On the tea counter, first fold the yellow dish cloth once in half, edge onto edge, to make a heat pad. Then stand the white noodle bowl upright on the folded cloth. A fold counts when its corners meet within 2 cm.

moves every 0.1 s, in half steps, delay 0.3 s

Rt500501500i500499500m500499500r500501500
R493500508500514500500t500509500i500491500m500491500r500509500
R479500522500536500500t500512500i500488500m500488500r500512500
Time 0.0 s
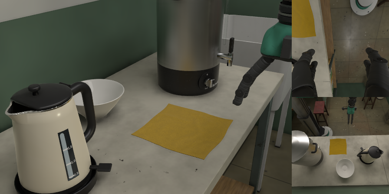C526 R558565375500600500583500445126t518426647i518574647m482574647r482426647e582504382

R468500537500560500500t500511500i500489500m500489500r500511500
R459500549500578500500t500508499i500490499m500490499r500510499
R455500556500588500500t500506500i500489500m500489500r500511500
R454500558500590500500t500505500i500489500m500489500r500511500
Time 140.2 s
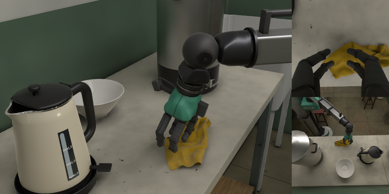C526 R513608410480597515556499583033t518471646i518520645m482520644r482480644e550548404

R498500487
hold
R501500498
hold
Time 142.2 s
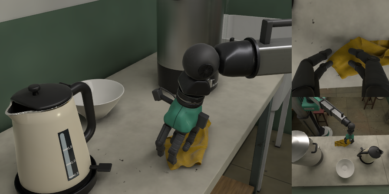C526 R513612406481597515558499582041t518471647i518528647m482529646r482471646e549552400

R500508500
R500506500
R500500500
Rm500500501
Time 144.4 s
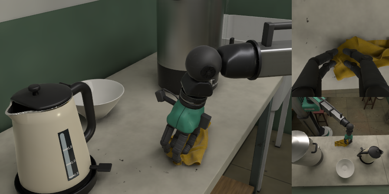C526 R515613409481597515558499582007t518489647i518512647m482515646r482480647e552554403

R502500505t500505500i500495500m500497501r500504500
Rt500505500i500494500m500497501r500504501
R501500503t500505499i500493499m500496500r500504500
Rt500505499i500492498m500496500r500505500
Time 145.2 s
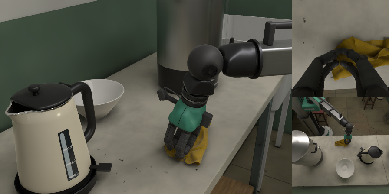C526 R516613410481597515558499582000t518495649i518507649m482505646r482489647e552554404

R499502502t500507497i500490496m500496498r500505498
Rt500515492i500479489m500484492r500517492
Rt500524486i500467479m500472483r500528484
Rt500529481i500459471m500465476r500536477
Rr500536477
R499500502
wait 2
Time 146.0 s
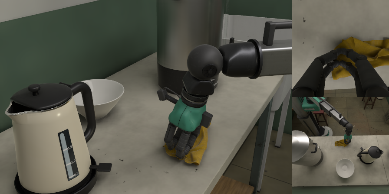C526 R516613410481597515558499582000t518497647i518506648m482504646r482491646e552554404

hold
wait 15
R500496500
R500482500e500482500
R500466500e500466500
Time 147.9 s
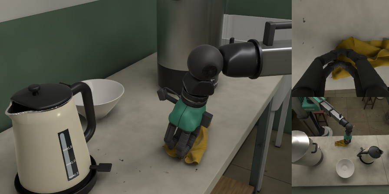C526 R516613410481597515558499582000t518497647i518506648m482502645r482493646e552554404

R500458500e500458500
R500462500e500462500
R500478500e500478500
hold
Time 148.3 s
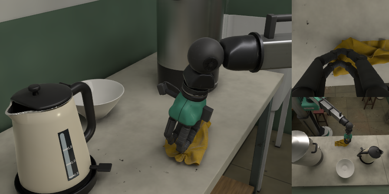C526 R516607410481597515558499582000t518497647i518506648m482502645r482493646e553548404

Rt500501498i500494496m500499500r500501499
Rt500499498i500496497m500501500r500499500
Rt500500498r500501500
Rt500503497i500494496m500498498r500504498
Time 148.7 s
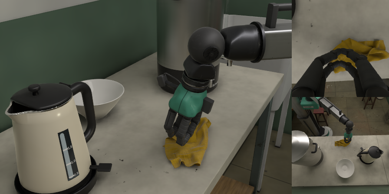C526 R516605410481597515558499582000t518497647i518507648m482502645r482492646e553545404

R498500499500496500500t500501499i500497498m500500499r500502499
R494500498500486500500t500490500i500508500m500510501r500492500
R492500499500478500500t500480501i500520501m500521502r500482501
R490500499500470500500t500477500i500523500m500524501r500480501
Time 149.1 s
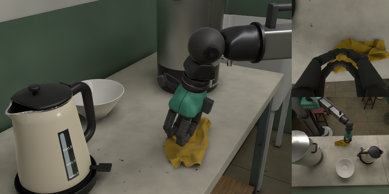C526 R516605410481597515557499582000t518494646i518507647m482505645r482491646e552545404

R489500496500466500500t500485500m500517500
R487500495500466500500r500493500
R487500495500466500500t500499500i500503500
R489500496498466499500
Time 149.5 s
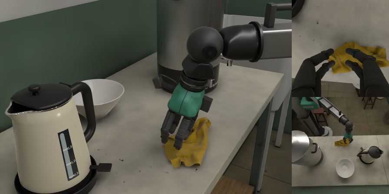C526 R514605410478597511538498592040t518471647i518527647m482526647r482473647e552545406

R489500496498466499500i500499500
R489500496500466500500t500501500i500499500r500501500
R489500496500466500500m500499500
R491498497500466500500
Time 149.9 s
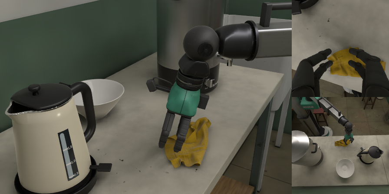C526 R511605408476597504513499599044t518470647i518530647m482529646r482470647e550545408

R491500497499470502500
R492500497499476502500
R496500499498484499500
hold
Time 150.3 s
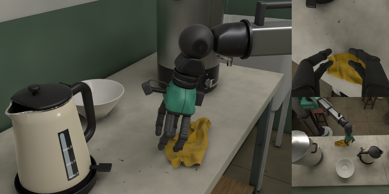C526 R509605407476597498488499599042t518471647i518529647m482529646r482471647e548545410

hold
hold
R505500498
R510500497
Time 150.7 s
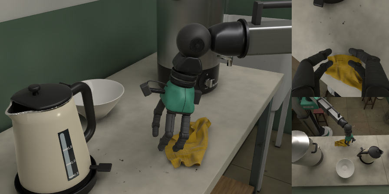C526 R508605407476597496481500598042t518471647i518529647m482529646r482471647e548545412

hold
hold
hold
R500504500
R500516500e501516498
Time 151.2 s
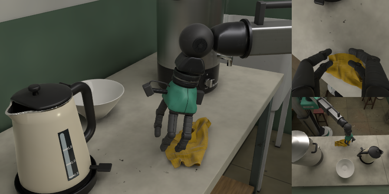C526 R509605407476597496481500598042t518471647i518529647m482529646r482471647e549545411

R500530500e501530498
R500534500e501534498
R500526500e501526498
hold
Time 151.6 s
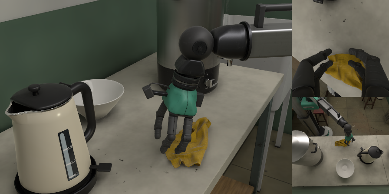C526 R509608407476597496481500598042t518471647i518529647m482529646r482471647e549548411

hold
hold
hold
hold
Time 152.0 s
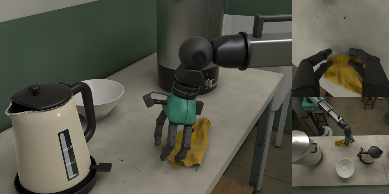C526 R509611407476597496481500598042t518471647i518529647m482529646r482471647e549552411

hold
R500502500
R500504500
R500508500
R500508500
R500508500
R500508500
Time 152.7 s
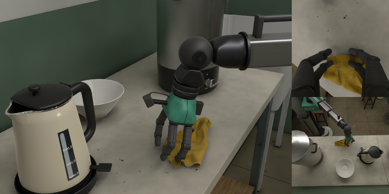C526 R509612407476597496481500598042t518471647i518529647m482529646r482471647e549552411

R500508500
R500506500
R500500500
hold
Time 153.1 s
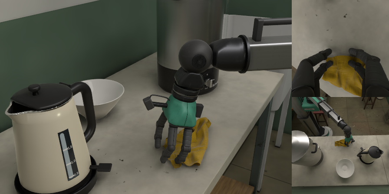C526 R509613407476597496481500598042t518471647i518529647m482529646r482471647e549554411

hold
Rm500500501
Rm500500501
R499500502t500508500i500491500m500493501r500508500
